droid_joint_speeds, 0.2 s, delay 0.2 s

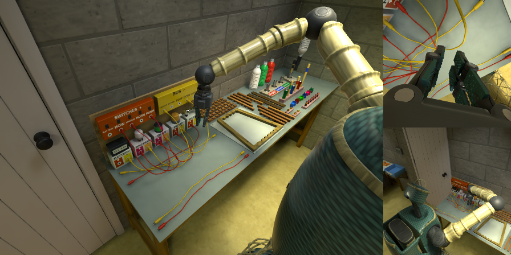R joints 120 29 55 108 -64 -63 115, 684 -38 188, -5 7 -100, -78 -63 0, 20. Torso joints 622. Camera 100 458 762, 63 -46 -63, -59 -81 1

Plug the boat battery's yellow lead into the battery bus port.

[0.03, 0.31, -0.32, 0.04, -0.16, 0.17, 0.59, 0.82, -0.002]
